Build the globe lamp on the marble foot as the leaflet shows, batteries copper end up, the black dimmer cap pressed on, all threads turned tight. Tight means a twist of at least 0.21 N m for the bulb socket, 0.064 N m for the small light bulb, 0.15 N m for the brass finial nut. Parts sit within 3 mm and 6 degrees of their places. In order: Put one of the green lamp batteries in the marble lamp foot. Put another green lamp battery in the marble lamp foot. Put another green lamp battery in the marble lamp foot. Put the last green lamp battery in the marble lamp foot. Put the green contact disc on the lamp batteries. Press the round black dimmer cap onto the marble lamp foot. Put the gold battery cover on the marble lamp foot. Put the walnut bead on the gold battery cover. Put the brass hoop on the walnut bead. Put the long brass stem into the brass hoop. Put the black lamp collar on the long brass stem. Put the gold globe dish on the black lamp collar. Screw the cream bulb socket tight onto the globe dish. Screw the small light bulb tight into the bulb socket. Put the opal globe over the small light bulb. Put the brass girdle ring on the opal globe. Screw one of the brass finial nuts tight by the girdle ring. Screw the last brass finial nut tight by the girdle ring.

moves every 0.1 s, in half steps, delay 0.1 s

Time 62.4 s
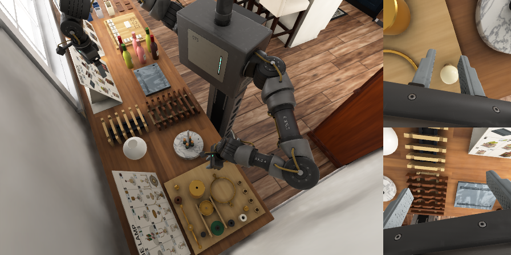C560 R394667421500600500428500569110e403588482 L522746335468595501506501600034e590656299

L530500386499474513500
L530500388498474511500
L530500388498474511500
L528500386497474511500
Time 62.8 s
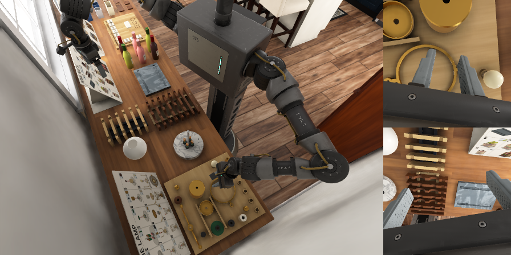C560 R394667421500600500428500569110e403588482 L528747312461592495488501599034e609654304

L528500388497474513500
L530500386497474511500e528490512
L532500385497474511500e514492507
L521506390495476512500
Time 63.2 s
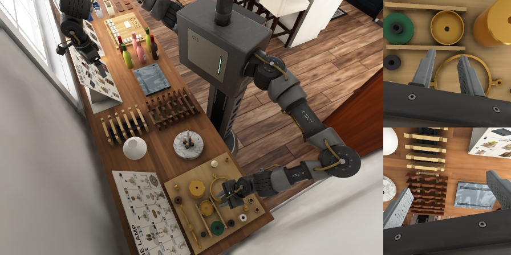C560 R394667422500600500428500569110e403588482 L534747290456589486470500595034e617653307

L505518400496478509500
L486530419498484507500
L472536443499490504500
L469536466
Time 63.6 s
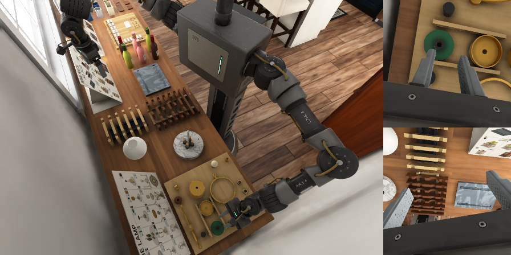C560 R394667422500600500428500569110e403588482 L535750269453585478457499590034e615654306

L473524484
L484514494
hold
hold
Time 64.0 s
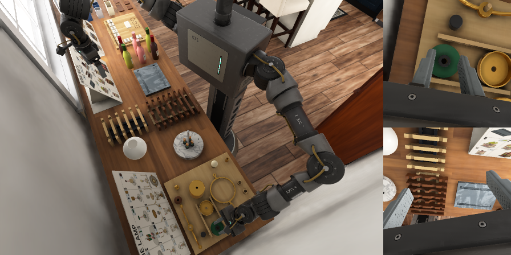C560 R394668421500600500428500569110e403588482 L530755265453585477455499589034e608658304

hold
hold
L500510500
L502520500
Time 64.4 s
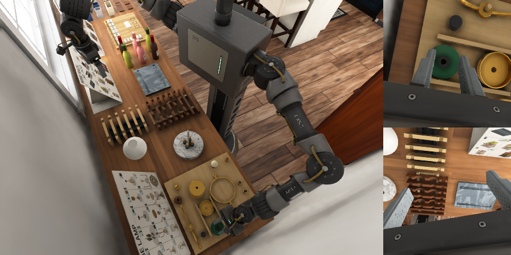C560 R394667421500600500428500569110e403588482 L530756265453585477455499589034e607658304

L502534501
L500540502
L500536500
L500524500
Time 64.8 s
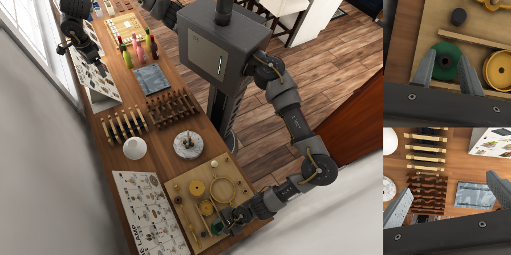C560 R394667421500600500428500569110e403588482 L530762265453585477455499589034e605661304

hold
hold
hold
L500500500498500500466
hold
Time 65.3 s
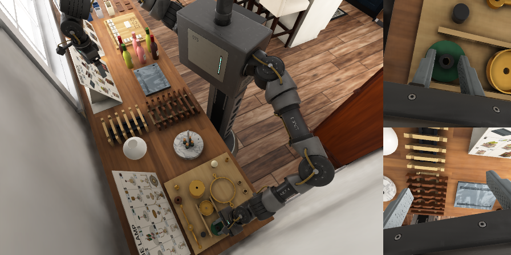C560 R394667422500600500428500569110e403588482 L530764265453585477455499589034e604663304

L500502500
hold
hold
hold
hold
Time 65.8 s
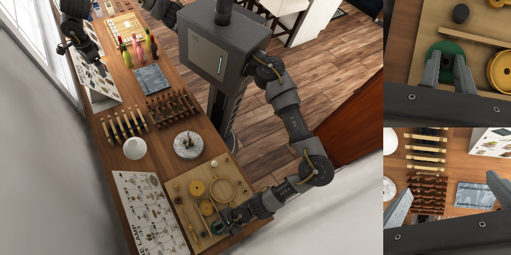C560 R394667422500600500428500569110e403588482 L530764265452585476455500589021e604663304

hold
L500488500
L500472500
L498446500
L498428507500502500500
L489422531500514500500
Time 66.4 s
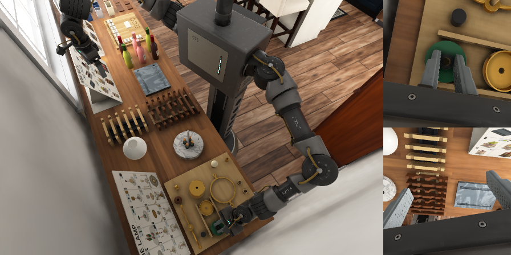C560 R394667421500600500428500569110e403588482 L530760265452585476455500589021e606661304

L478428561502526500500
L470438581502536500500e517464502
L468444588500540500500
L467450592500540500500
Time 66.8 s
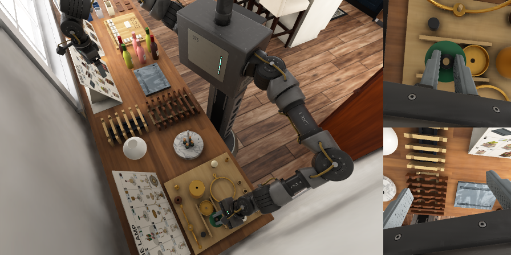C560 R394667422500600500428500569110e403588482 L527745275450585483468500595021e612653305

L467450592502540500500
L467450592502542500500
L469452592502542500500
L467454594500540500500
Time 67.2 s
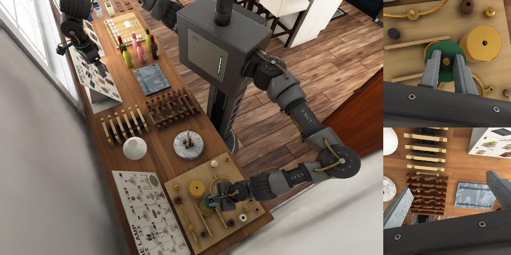C560 R394667421500600500428500569110e403588482 L521736290447585495492500600021e613649305

L467456594500540500500
L469458594500540500500
L468462596502540500500
L468466596502540500500e455484482
